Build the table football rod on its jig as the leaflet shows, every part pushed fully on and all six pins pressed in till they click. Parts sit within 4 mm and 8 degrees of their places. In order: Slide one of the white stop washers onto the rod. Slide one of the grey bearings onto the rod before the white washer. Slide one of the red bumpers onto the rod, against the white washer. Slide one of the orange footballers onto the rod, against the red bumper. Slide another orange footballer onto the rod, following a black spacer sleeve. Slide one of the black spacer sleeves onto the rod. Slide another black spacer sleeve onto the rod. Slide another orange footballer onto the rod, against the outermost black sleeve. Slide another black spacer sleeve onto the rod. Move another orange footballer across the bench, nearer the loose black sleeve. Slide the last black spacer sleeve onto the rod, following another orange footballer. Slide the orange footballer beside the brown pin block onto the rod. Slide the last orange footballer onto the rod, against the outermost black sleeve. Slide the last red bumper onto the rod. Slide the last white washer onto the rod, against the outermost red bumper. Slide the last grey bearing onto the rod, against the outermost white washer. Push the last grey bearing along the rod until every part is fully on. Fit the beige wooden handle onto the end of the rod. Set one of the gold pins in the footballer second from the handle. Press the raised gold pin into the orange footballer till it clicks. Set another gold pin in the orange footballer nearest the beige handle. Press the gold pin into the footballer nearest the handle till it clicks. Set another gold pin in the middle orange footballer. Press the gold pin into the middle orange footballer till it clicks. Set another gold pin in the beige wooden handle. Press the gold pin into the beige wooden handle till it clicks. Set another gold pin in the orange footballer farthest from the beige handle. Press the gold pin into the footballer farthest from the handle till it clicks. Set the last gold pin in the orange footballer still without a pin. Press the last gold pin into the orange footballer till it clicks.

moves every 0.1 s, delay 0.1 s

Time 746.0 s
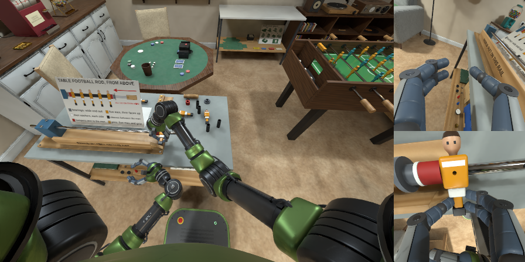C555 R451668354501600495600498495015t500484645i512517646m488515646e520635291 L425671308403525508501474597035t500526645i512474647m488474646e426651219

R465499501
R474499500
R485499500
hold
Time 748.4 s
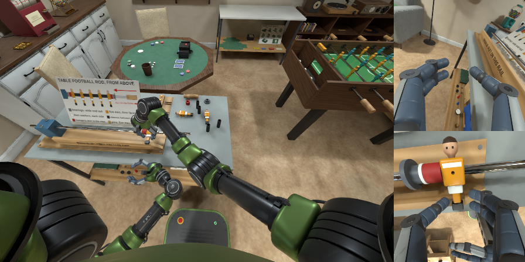C555 R437663356500600497600500494033t500474645i512524646m488524646e512626295 L426671308403525508501474597035t500526645i512474647m488474646e426651219

R563484533513509505500 L513489525504500490500
R568491534512509504500 L518485536506500486500
R570498533510510502500 L522482549508501481500
R571501531509511500500 L525479559509501478500
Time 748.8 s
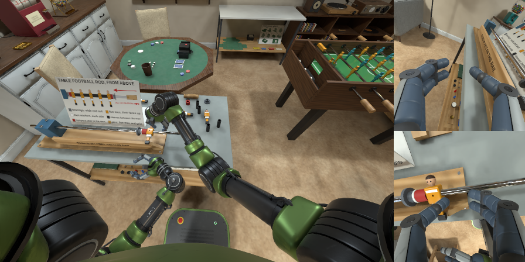C555 R454656367494599511599508486033t500474645i512524646m488524646e522635293 L429668315406533509499470596035t500526645i512474647m488474646e431654223

R572504528507511498500 L526478566509501478500
R573505526506511497500 L526478568509501479500
R573507524504511497500 L525480569507501480500
R574508522504512497500 L525481569504502481500
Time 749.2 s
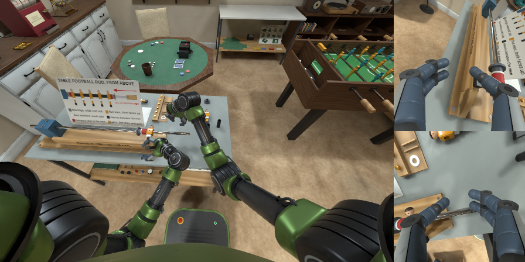C555 R478657377496598521596510474033t500474645i512524646m488524646e534641292 L437662336417554513490462592035t500526645i512474647m488474646e444659239

R574510520503512496500 L527484569502503483500
R574511518502512496500 L531487568501505486500
R574512517501512495500 L535494565500508488500
R573513515500511495500 L539502563498510490500
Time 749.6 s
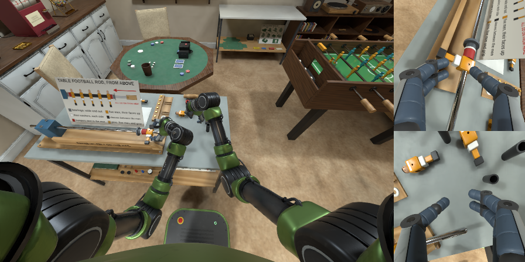C555 R503661385502597525592507462033t500474645i512524646m488524646e543644290 L446657360430569517484462591035t500526645i512474647m488474646e455658261

R570514514499511495500 L541510560496512490500
R565513512499510496500 L543516559493513490500
R553511510499509496500 L544521557491513490500
R541508507499506497500 L545524556489513490500
